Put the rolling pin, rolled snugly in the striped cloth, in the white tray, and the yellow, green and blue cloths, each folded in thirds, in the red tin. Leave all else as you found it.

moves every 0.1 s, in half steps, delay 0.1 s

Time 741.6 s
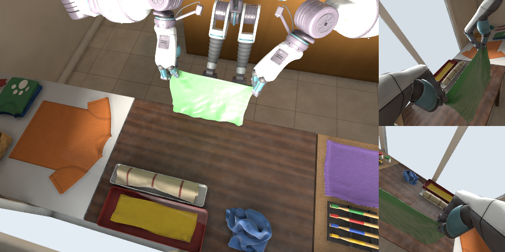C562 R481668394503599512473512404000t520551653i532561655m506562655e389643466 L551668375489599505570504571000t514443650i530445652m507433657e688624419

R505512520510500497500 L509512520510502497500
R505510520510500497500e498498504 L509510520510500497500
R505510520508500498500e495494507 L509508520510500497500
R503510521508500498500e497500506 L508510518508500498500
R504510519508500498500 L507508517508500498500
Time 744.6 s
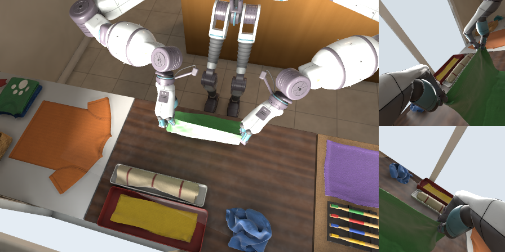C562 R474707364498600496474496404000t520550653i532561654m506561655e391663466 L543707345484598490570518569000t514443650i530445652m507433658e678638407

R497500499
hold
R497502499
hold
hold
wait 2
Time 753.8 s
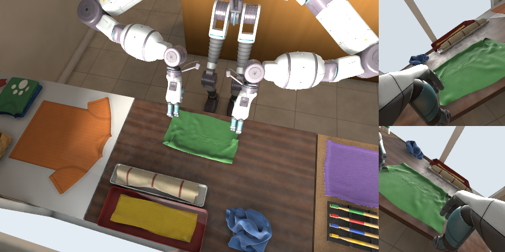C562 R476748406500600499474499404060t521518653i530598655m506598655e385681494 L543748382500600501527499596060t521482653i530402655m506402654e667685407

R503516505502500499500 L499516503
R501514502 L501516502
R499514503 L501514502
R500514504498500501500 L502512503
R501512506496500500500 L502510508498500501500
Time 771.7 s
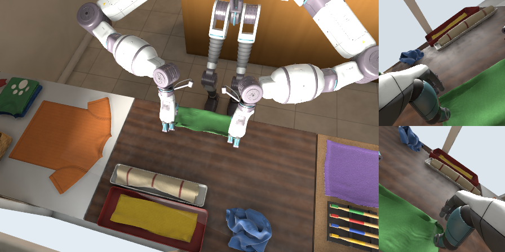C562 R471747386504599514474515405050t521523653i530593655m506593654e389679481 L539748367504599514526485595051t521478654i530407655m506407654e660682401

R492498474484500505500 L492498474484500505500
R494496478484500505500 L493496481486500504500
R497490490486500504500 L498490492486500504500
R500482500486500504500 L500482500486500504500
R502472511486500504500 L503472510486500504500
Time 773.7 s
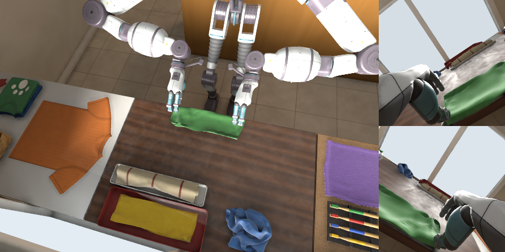C562 R476742405489590457476456414050t521523653i530593655m506593654e386689504 L544742385488590457524544586051t521478654i530407655m506407654e672693416

R510532533477500509500 L508532534475500505500e504532528
R508532530481500507500 L507532533478500506500e500528523
R508528526482500506500 L505528525481500504500
R505524520486500504500 L506524518488500503500
R503512510 L503512510492500502500
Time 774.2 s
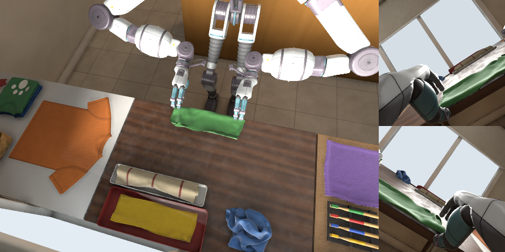C562 R478748412484579441479439424050t521523653i530593655m506593654e388697510 L546749393484579441521561576051t521478654i530407655m506407654e673701423

L502504503
hold
hold
hold
R498508497498500501500 L497510495
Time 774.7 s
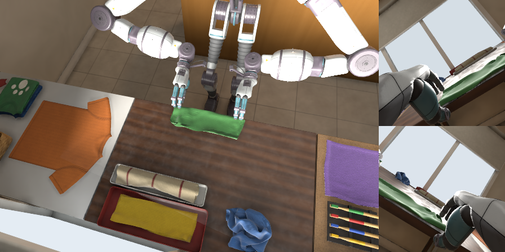C562 R479749413483577438479436426050t521523653i530593655m506593654e389698511 L547750394483577438520564574051t521478654i530407655m506407654e673703424

R496518493 L492518491498500501500
R497526490497500502500 L490526487496500500500
R496528489496500500500 L490528487496500500500
R496526493496500500500 L493528492496500500500
R498520497 L496522498
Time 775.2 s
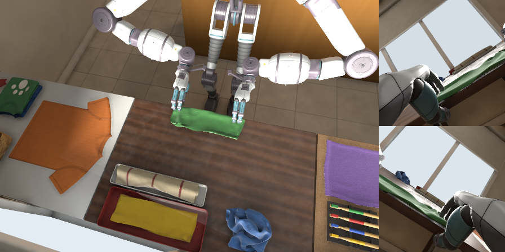C562 R478755411482575436480434428050t521523653i530593655m506593654e390701511 L545756391483575436520566572051t521478654i530407655m506407654e671706424

R500518500498498501500e501504495 L500518500498502501500e496504498
R501516502e501504495 L501514502e498500497
R501512502498500501500e503504498 L501512502498500501500
R501508502e504506500 L501508502
R500508504496500500500 L503508505497500502500
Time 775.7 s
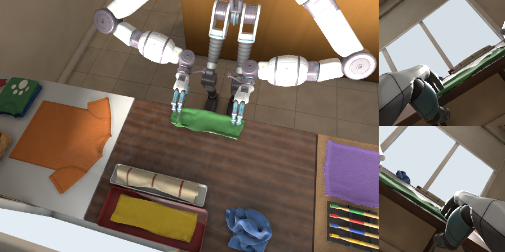C562 R478758411482573435480432429051t521523653i530594655m506594654e391702510 L545759392482574435520568571051t521478654i530406655m506406654e670707424

R502508508496500500500 L502508508496500500500
R503506510496500500500 L504506511496500500500
R504506511497500502500 L504504514496500500500i500502500
R503506512495500503500m500497500 L504504514495500503500i500503500m500503500
R504506514494500501500i500497500 L504506514495500503500
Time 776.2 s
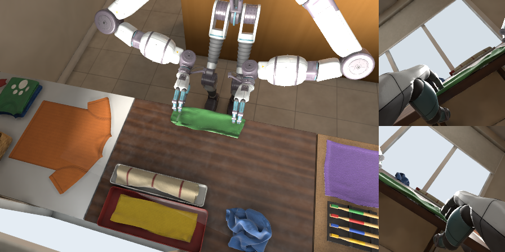C562 R478759413481570431481429432052t521523653i530595655m506595655e392704511 L545760394481571432519571568052t521478654i530405655m506405655e670708426

R504506514494500501500 L504506514494500501500m500503500
R503506512494500501500i500496500m500497500 L504506514494500501500i500503499
R502506511 L503506512494500501500i500504499m500504499
R502506508497500502500m500496499 L503504510
R501506506 L501504506
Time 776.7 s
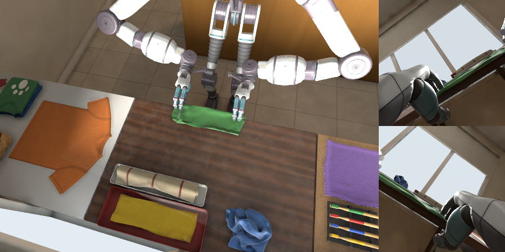C562 R479759416480566427482425437051t521523653i530594655m506594655e393706513 L546760397480566428518575563051t521478654i530406654m506406655e670711428

Ri500496499m500496499 L499504503500500500500m499504500
hold
Ri500495499m500496499
Lm500504499
R498504501500500500500t500503500i500499500m500499500 L500504500500500500500t500496499i500503500m501502499
R499504498497500499500t500507500i500501500 L500502500498500501500t500492500i500506501m501501500
R499502498494500501500t500510500 L500502500495500503500t500490500i500509500
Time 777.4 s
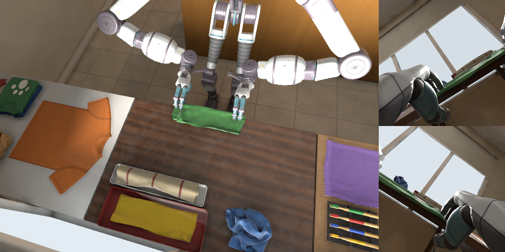C562 R479759416480565427483424437050t521523653i530594654m506593654e393706514 L546760397480565427518576563050t521477653i530407654m505407655e670711429

R499500498492500502500t500503500i500499500 L500500500492500502500t500490500i500512500e494502497
R499498498490500503500t501505499i500493500m500496500 L500500500490500503500t500495499i500507499m500505499
R499498498490500503500t500499500i500499500m500498500 L499500498489500502500t500501500i500502499m500502500
R500498500490500503500t500503500i500498500m500496500e503504494 L500502500490500503500t500499500i500500499m500504500
R500496500490500503500i500496500m500494500 L500498500492500502500m500505500
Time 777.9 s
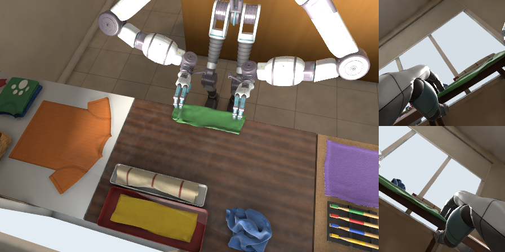C562 R479759416479559422484419443039t522532653i530591654m506591655e394708514 L546759397478559422516581557035t521466653i530412655m506410654e669712429

R500496500492500502500t500503500i500491500 L501498502492500502500t500497500
R500500500494500501500t500503500i500490500m500495500 L500498500494500501500m500505500
R500500500496500500500i500495500m500495500 L500500500496500500500m500505500
R500500500m500499500 Lt500501500m500502500
Rt501512497i500491498m500495499 L500500500t501490498i500508499m500503499
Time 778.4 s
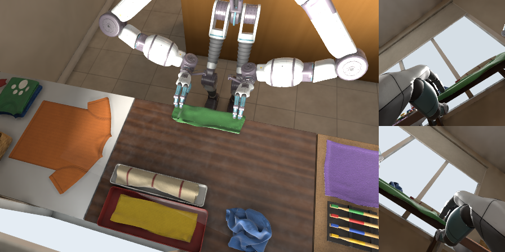C562 R479758416478553418486415449028t522535653i530583655m506583655e395709513 L546759397477554419514584552029t521464653i530412654m506417655e668713429

Rt499500500i500498500m500498500 Lt500501500i500501500m500502500
Rt500504499i500495499m500497499 Lt500501500i500503500m500503500
R500502500500500500500t499494501i500499500m500499500 Lm499500500
R500502500t500497501 Lt500493499i500505499m500503499
R500500500t500500501i500495500m500496500 L500500500t500502500i500499500m500501499
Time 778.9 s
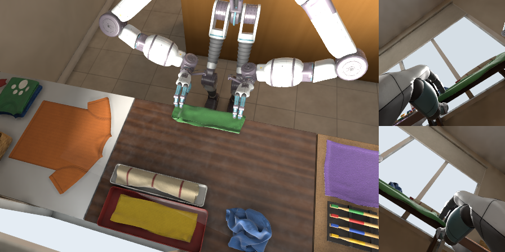C562 R479757416478553418486415449022t522539652i530582655m506581654e395709513 L546758397477554419514584552026t522464653i530416654m506418655e668713429

R500498500503500501500t500503501i500494500m500495500 L499496498503500501500t500500501i500502501m500505500
R499494498506500499500t500505500i500493500m500494500 L499494498504500500500t500499501i500503501
R498494497508500498500t500505500i500492499m500494499 L500490496506500499500t500497500m500505500
R498492497508500498500t500505500i500491499m500493499 L500490496508500498500t500495500i500506500m500506500
R499494498508500498500t500504500i500492499m500494499 L500490496508500498500t500496500i500506500m500506500
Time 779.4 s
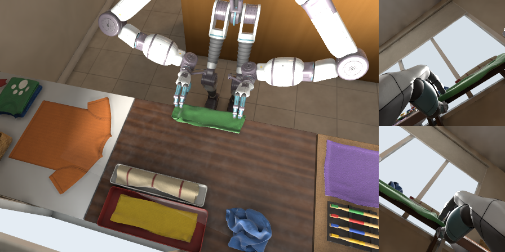C562 R479756415478555420485417447015t522541653i530577655m506577655e394707513 L546757397478556420515583554019t522461653i530420655m506421655e669712429

R499492498510500497500t500505500i500498499m500494500 L499490498508500498500i500507500m500506500
R499492498512500497500t500506500m500494500 L499492498510500497500t500496500i500507499m500506499
R499492498511500498500t499506499m500494499 L499492498510500497500t499496500i500507499m500506499
R499494498508500498500t499506499m500493499 L499492498510500497500t499495500i500506500m500506500
R499496498505500497500t499506499m500493499 L499496498506500499500t500495500i500505500m500505500
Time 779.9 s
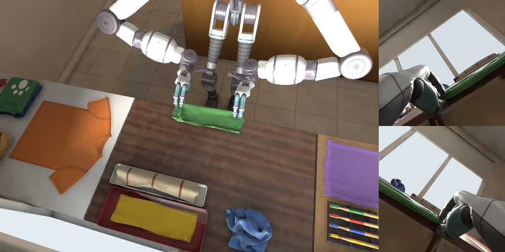C562 R479754415479563425484422439004t522548654i530574655m505570655e392705513 L546755396479563425517578561004t522455654i530431655m506431654e671710428

Rm500498499 L499498498t500494500i500506500m500506500
Rt500506500 Lt500497499i500508499m500507499
Rt501509497i500495498m501494497 Lt500492498i499506498m501504498
Rt502519492i499488496m501490496 Lt501478493i499514495m501508496
Rt503529487i499481493m501486494 Lt503467488i498520491m501511494
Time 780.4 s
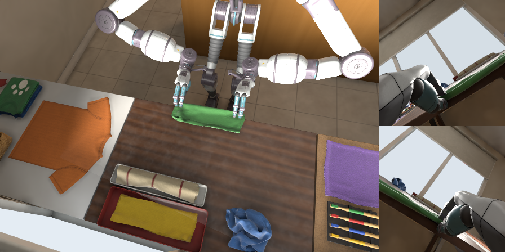C562 R479754415480564426483423438001t521551654i530575655m505569655e392704514 L546754396479564426517577562001t522456655i530434656m505435656e671709428

Rt503530487i499481493m501486494 Lt503465486i499523490m501513494
R500502500
hold
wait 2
R498494497 L501494495e499492491
R498484492 L499484491
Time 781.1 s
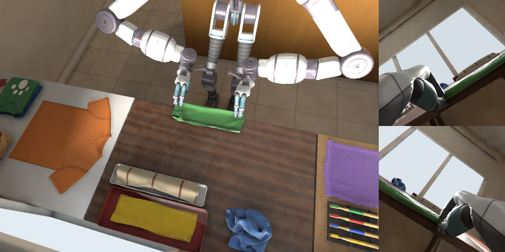C562 R479753415480564426483423438000t521552653i529572654m505569656e392704513 L546754396479564426517577562000t520453654i525433656m506435655e671709427

R496474489e492486491 L498474485
R495468487 L498468485
R494462485 L498462485
R494460482 L496460481
R490456475 L492456474e500480484
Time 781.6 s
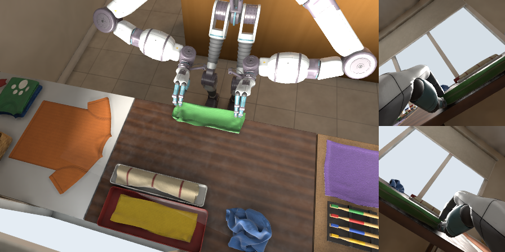C562 R478747412480564426483423438000t522553653i529571654m505566655e390701512 L545748393479565427517576562000t520453654i525433656m506435655e672707425

R485452467 L488452468e496478477
R479448456 L482448457e491476473
R475446449 L480446449e488478472
R473442446 L477442444e487478470
R474446448 L476448447e486480471
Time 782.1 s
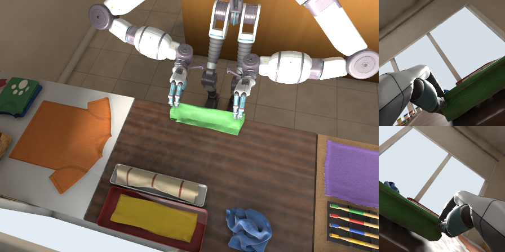C562 R475735404480564426483423438000t522553653i529571654m505566655e388695509 L542736385479565427517576562000t520453654i525433656m506435655e670701420

R477454456 L478456455e486482476
R480464465 L484466465e489484481
R489480481 L493480481
hold
L502498499
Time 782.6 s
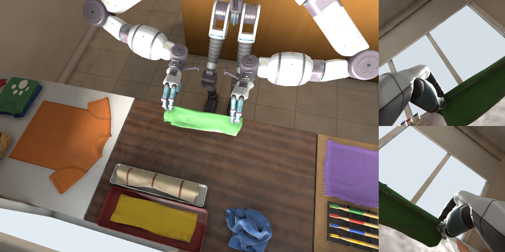C562 R470726394480564426483424438000t522553653i529571654m505566655e385689506 L537726375479565427517576562000t520453654i525433656m506435655e667697414

hold
R497500499
hold
hold
hold
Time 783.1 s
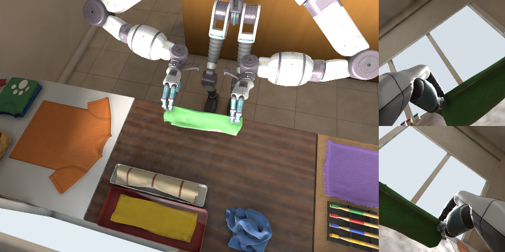C562 R470725394480564426483423438000t522553653i529571654m505566655e385689506 L537726375479565427517576562000t520453654i525433656m506435655e667697414

hold
hold
hold
hold
hold
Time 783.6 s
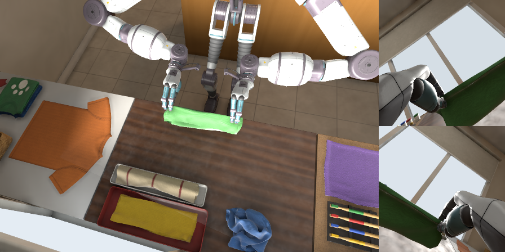C562 R470725394480564426483423438000t522553653i529571654m505566655e385689506 L537726375479565427517576562000t520453654i525433656m506435655e667697414

hold
hold
hold
hold
hold
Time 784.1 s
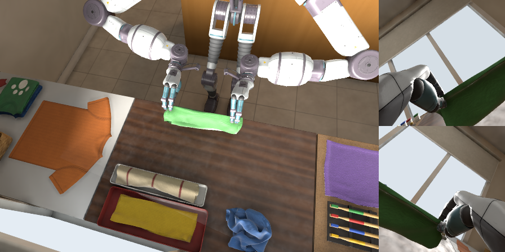C562 R470725394480564426483423438000t522553653i529571654m505566655e385689506 L537726375479565427517576562000t520453654i525433656m506435655e667697414

R490490483 L492492482
R479480464 L483482463
R469468446e493474483 L473470446e480484473
R466466441e492470482 L469466439e474482467
R462458434e491468480 L465460432e470480464
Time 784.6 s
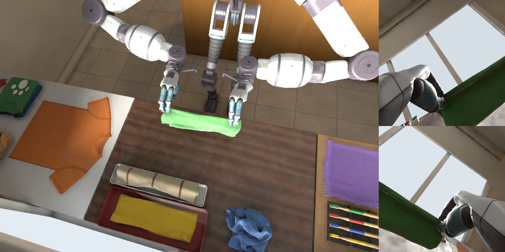C562 R467722388480564426483423438000t522552653i529571654m505566655e385687505 L534723369479565427517576562000t520453654i525433656m506435655e665696412

R459458429e493470481 L463458429e468480465
R457456426e495472480 L463458424e465480467
R456460424e497476479 L461460421e464480465
R455464422e498478476 L460468419e462482466
R457470421e501482474 L460470419e461484469
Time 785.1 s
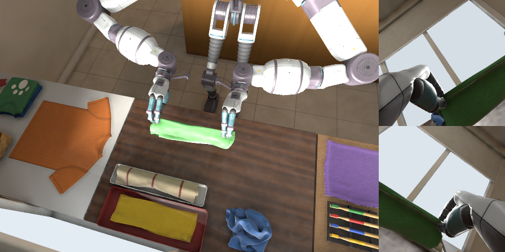C562 R457712370480564426483423438000t522552653i529571654m505566655e383680499 L524713351479565427517576562000t520453654i525433656m506435655e657692403

R458478423e503488473 L462480423e462488474
R457488426e505492472 L463490424e461492476
R457494426e506496471 L463496424e461494476
R456496424499502498500e508498470 L462498423e456494477
R456498424e511498466 L461500421e455496478
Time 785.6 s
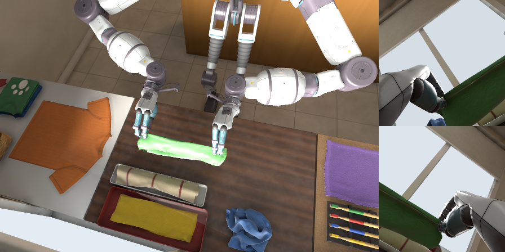C562 R447708349480565426483424438000t522553653i529571654m505566655e385677491 L513709331479565427517576562000t520453654i525433656m506435655e645689395

R453498423e511498466 L460500419e452496477
R455500422e512500465 L460502419e450496478
R454500420e513500462 L460500419e450494478
R455498422e515498461 L463500420e449494479
R456500424e515500461 L465500423e450496481
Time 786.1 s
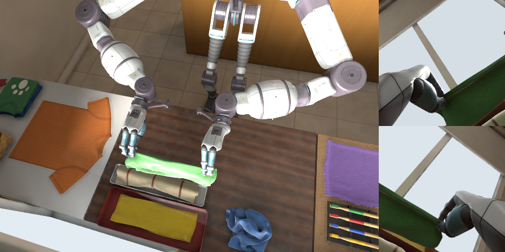C562 R436708330480565426483424438000t522553653i529571654m505566655e388677481 L502709311479565427517576562000t520453654i525433656m506435655e632687389

R460498426e516500460 L466498425e451494482
R462498430e519500461 L468500428e452494484
R465498435e519502461 L472502431e453494486
R467500438e518502464 L475500436e455494487
R470504441e520504463 L478504439e457496490
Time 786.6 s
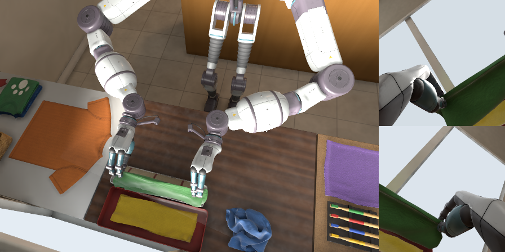C562 R428708314480565426483424438000t522553653i529571654m505566655e392677473 L494709295479565427517576562000t520453654i525433656m506435655e622686386

R473506442e522504462 L479508440e457498490
R474512443 L482514441e457500493
R475518445 L482520441e455502494
R474518448 L483520443
R476522451 L484526449
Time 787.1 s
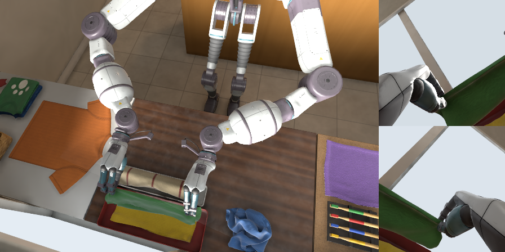C562 R422711299480565426483424438000t522553653i529571654m505566655e397678463 L488711280479565427517576562000t520453654i525433656m506435655e611685383

R478522455 L486524455
R480522461 L489522458
R484518468 L492518466e468498497
R487514477 L494516473
R490506487 L500508484
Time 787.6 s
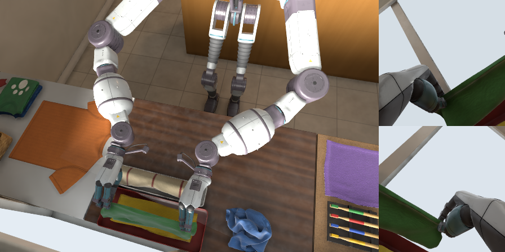C562 R418716288480565426483424438000t522553653i529571654m505566655e404682455 L484717270479565427517576562000t520453654i525433656m506435655e601687383

L502504492
hold
hold
hold
hold
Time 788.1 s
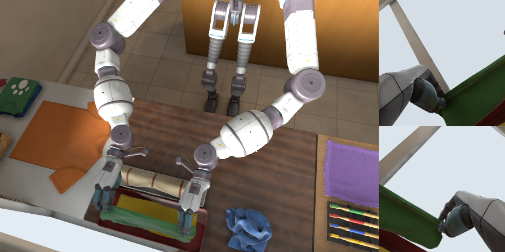C562 R417717286480565426483424438000t522552653i529571654m505566655e406683454 L483718268479564427517576562000t520453654i525433656m506435655e599687383

hold
R495508499 L503506494
R494518497e505506497 L503514489
R493530495e509510495 L502522483
R493532495 L501526481
R493534495 L500528479
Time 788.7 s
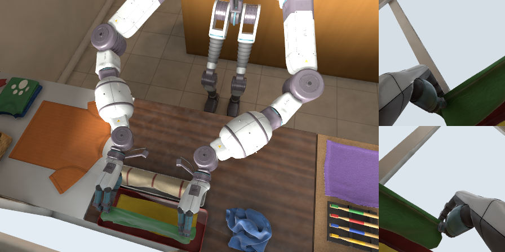C562 R417720286480565426483424438000t522552653i529571654m505566655e407684453 L483720266479565427517576562000t520453654i525433656m506435655e597688383

R491534496 L502528483
R492534498 L504528486
R493530500 L506526490
R495524503503500501500 L505524497503498498500
R496522509506500499500 L507520505505498497500
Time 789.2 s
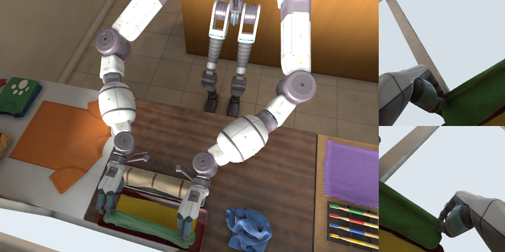C562 R417729284480565426483424438000t522552653i529571654m505566655e411690452 L482727263479565427517576562000t520453654i525433656m506435655e592691385

R496516514508500498500 L510516513510498497500
R496514516510500497500 L512516516511500496500e519492496
R497512515512502497500 L512512516511500496500e519488496
R496510514511502498500 L511510515510500497500e519490496
R496506509506500499500 L509508508
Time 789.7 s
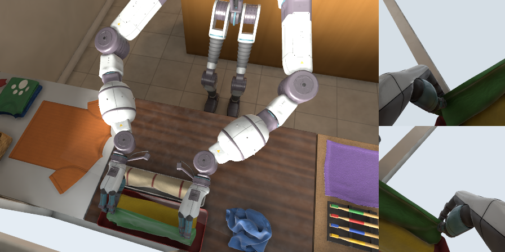C562 R418733288481571432481429432000t522552653i529571654m505566655e409686452 L483731267480571432519570568000t520453654i525433656m506435655e595689384

hold
hold
hold
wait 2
R496502505504502500500 L507506500503498498500
R496508509510502497500 L508510507510498497500
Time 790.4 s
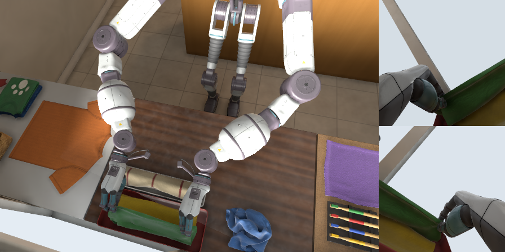C562 R418733288482572433481431431000t522553653i529571654m505566655e408686453 L483732268480572434519569570000t520453654i525433656m506435656e596689384

R496510514514502496500 L510514510513498495500
R497514515516500495500e486464499 L511516515513500495500
R497514515516500495500e486460496 L511520515516500495500
R497516515518500494500 L512522514518498494500
R498516513519500496500 L510520510519498493500
